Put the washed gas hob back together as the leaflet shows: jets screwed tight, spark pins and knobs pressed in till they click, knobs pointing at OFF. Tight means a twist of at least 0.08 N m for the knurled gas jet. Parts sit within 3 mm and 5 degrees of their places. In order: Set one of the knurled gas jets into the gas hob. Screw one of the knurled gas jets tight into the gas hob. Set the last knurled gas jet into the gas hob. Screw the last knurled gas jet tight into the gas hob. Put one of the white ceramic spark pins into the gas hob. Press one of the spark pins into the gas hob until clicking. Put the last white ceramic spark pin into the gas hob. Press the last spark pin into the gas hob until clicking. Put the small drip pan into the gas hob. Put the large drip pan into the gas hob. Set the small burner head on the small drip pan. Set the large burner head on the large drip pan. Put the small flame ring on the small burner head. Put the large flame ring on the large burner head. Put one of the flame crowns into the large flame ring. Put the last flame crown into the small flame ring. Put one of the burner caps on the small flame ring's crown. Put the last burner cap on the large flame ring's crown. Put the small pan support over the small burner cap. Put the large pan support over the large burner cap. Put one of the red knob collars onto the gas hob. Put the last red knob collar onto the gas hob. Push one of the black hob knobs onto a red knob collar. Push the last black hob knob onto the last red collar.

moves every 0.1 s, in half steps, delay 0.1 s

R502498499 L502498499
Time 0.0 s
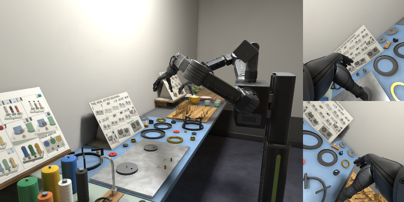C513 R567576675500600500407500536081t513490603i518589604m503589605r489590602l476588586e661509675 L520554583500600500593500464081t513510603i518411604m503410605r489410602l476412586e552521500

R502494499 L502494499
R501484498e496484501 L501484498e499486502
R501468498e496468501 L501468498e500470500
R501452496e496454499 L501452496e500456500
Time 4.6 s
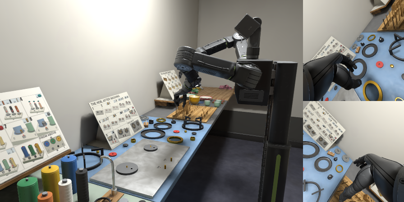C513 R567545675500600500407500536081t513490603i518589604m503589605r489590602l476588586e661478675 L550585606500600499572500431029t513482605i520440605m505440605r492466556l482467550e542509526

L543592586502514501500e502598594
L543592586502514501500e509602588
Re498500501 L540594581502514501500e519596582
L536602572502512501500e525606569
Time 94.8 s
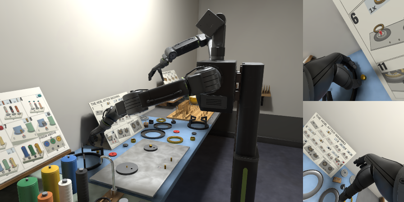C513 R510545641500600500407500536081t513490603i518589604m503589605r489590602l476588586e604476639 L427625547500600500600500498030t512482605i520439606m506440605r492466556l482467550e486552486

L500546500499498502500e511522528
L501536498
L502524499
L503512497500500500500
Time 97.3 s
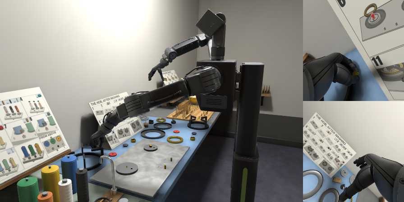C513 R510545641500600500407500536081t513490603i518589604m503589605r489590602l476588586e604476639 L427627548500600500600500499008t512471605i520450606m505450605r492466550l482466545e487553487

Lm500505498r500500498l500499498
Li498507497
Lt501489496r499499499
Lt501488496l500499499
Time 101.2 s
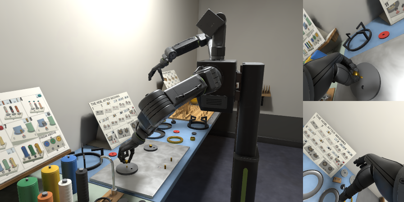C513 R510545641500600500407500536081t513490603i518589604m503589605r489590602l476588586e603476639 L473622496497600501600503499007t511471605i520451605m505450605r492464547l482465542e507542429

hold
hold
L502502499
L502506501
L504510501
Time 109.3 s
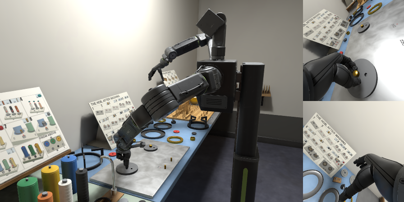C513 R510545640500600500407500536081t513490603i518589604m503589605r489590602l476588586e603476639 L473627495500600498524498403022t512478605i520444605m506443605r492466556l482467550e510537425

L506498502502428501500e534534480
L500496500501422502500
L497498497499410504500
L496498501499396504500
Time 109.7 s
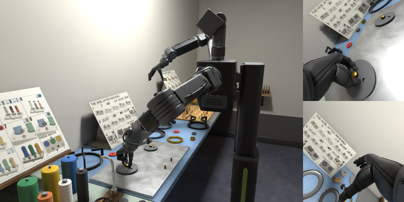C513 R510545640500600500407500536081t513490603i518589604m503589605r489590602l476588586e603476639 L474627496501600499568499426022t512478605i520444605m506443605r492466556l482467550e515542422

L498498501501384504500
L499496502501382504500
L500496500501412504500
L502498499499452502500
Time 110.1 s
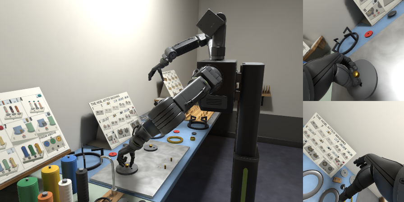C513 R510545641500600500407500536081t513490603i518589604m503589605r489590602l476588586e603476639 L473627496500600500599500486022t512478605i520444605m506443605r492466556l482467550e513551426

L502500499
Lt500497500i500502500m500501500
Lt500494500i500505500m500505500
Lt500494500
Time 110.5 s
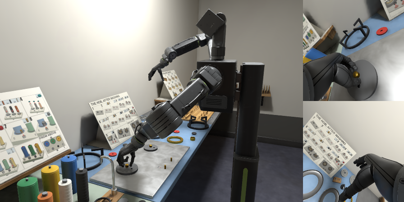C513 R510545640500600500407500536081t513490603i518589604m503589605r489590602l476588586e603476639 L473627496500600500600500498020t512477605i520445605m506444605r492466556l482467550e513552427

Lt500494500i500505500m500505500
Lt500499500i500505500m500505500
Li500505500m500505500
L501500498500502500500t500495499i499501500m500501500
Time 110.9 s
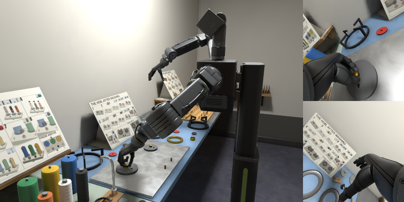C513 R510545641500600500407500536081t513490603i518589604m503589605r489590602l476588586e603476639 L473627496500600500600500498011t512473605i520450606m506449605r492466556l482467550e513552427

L502500499500534500500t501486496i499504498m499503498r500500499l500500499
L502500499500574500500t502479493i498507497m499506496r500500497l500500498
L502500499500606500500t503477491i498509496m499508495
L502500499501618498500m500508496l501500498
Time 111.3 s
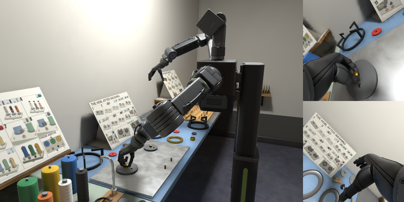C513 R510545641500600500407500536081t513490603i518589604m503589605r489590602l476588586e603476639 L474627496500600499596500472008t513471605i520451605m505451605r492466554l482467549e515547424

L501498498500610500500t501480492i498510496r500500498l501499498
L500498500502594501500r500500498e485460500
L501498502502582501500i498511496m500509496r500500498l500500498
L502498501502574501500e461460523
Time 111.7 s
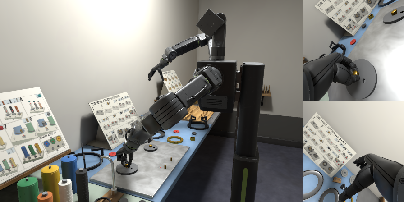C513 R510545640500600500407500536081t513490603i518589604m503589605r489590602l476588586e603476639 L474627496501600499564499423007t513470604i520450605m505450605r492466552l483466547e515542422

L500498500502568501500r500500498l500500498
L498498499499564502500
L500498500499566502500
L499498502500584500500r500499498l500499499e474516526
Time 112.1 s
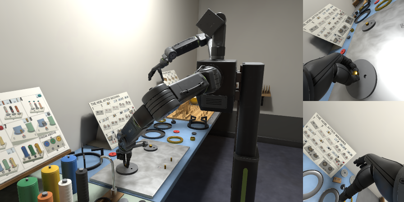C513 R510545641500600500407500536081t513490603i518589604m503589605r489590602l476588586e603476639 L473627495500600499521499402007t513470604i520451605m505450605r492466549l482466544e509537426

L501498502501602498500
L501498502501616498500
L501498502501622498500e447522564
L503498503501622498500t500481492r499499499l500499499
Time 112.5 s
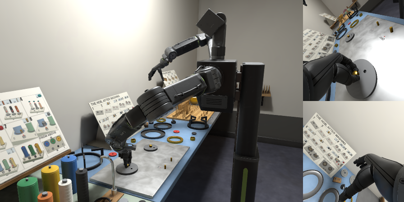C513 R510545640500600500407500536081t513490603i518589604m503589605r489590602l476588586e603476639 L473627496499600499460499408007t513470605i520451605m505450605r492465548l482466544e502541434

L504498501500618500500e444512578
L504498501500584500500
L504498501498544499500
hold
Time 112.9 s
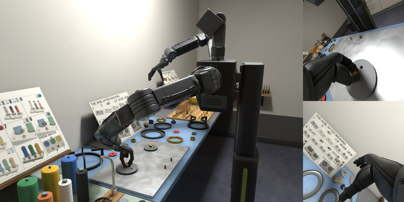C513 R510545641500600500407500536081t513490603i518589604m503589605r489590602l476588586e603476639 L473627496500600501414500449007t513470604i520451605m505450605r491465547l482465543e495542443

L504498501498504499500
hold
hold
Lt499484494i499508497m500507497r500499500
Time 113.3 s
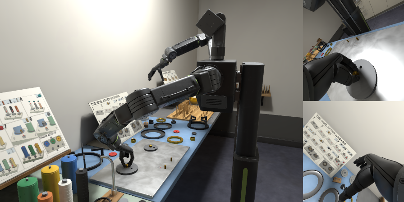C513 R510545640500600500407500536081t513490603i518589604m503589605r489590602l476588586e603476639 L473627496500600500413500451007t513470604i520451605m505451605r491465547l482465543e495543444

L504498501500498500500t500494498i499503499m500502499
L504498501500494500500t500501500i500499500m500499500r500501500
L504498499500486500500t500501500r500501500
L504498499500454500500t500501500i500498500m500498500
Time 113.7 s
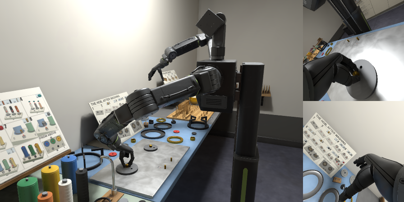C513 R510545640500600500407500536081t513490603i518589604m503589605r489590602l476588586e603476639 L473627496500600500414500448011t513473605i520450605m505450605r491465547l482465543e495543443

L502498499500418500500t500501500i500498500m500497500
L502498499500392500500t500505499i500495500m500494500r500500501l500500501
L502498499500382500500t500505499m500496500l500501503e551478433
L502498499499380502500r500501505l501503503
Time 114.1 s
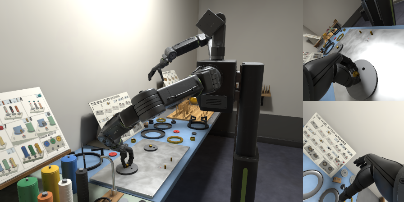C513 R510545641500600500407500536081t513490603i518589604m503589605r489590602l476588586e603476639 L473627496500600499448499415017t513476605i520446605m505445605r491465548l482465543e500542436

L501498498501382502500t500501500r500501504l500501503
L502498499502400501500l501502503
L502498501504420501500r500500502
L503498503502434501500l501501502
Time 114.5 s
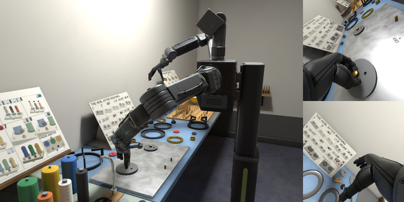C513 R510545640500600500407500536081t513490603i518589604m503589605r489590602l476588586e603476639 L473627495500600498513498401021t513478604i520444605m505444605r491466552l482467547e508538427

L505498503502438501500m500499500r500500502e519502484
L505498503502434501500l500500501
L504498501502428501500r500500502l500500501e539542477
L501498498501420502500r500500502
